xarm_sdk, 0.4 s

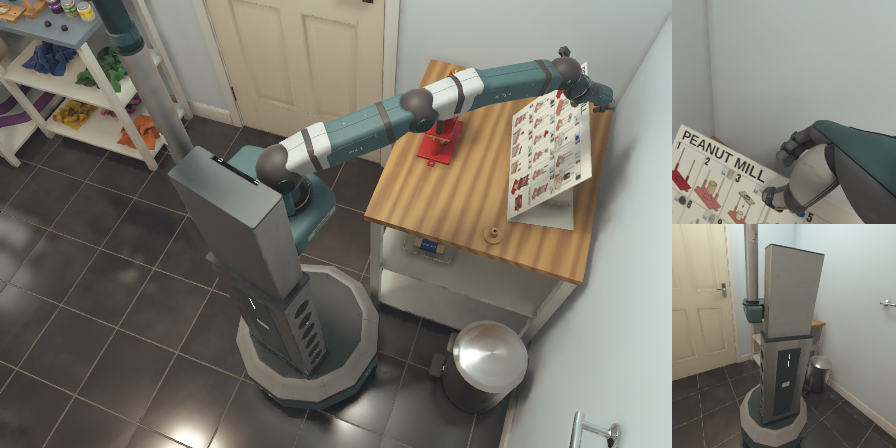R 729 -500 1062, 37 16 -91, 39 -92 0, 40, tips 15 19 124, 24 74 125, 6 75 125. Base. Camera -421 -572 2125, 38 34 -86, 58 -81 -6
arm.set_servo_cartesian([729.1, -499.7, 1062.3, 180.0, -24.0, 22.7])
arm.set_gripper_position(355)
arm.move_thumb(15.3, 19.4, 124.4)
arm.move_index(23.8, 74.4, 125.4)
arm.move_middle(6.5, 74.7, 125.3)
base.move(0.0, 0.0, 0.0)

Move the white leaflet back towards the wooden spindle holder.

arm.set_servo_cartesian([707.8, -484.5, 1111.5, 179.9, -24.0, 22.7])
arm.move_thumb(15.4, 19.5, 124.4)
arm.move_index(23.7, 74.8, 125.2)
arm.move_middle(6.5, 74.6, 125.4)
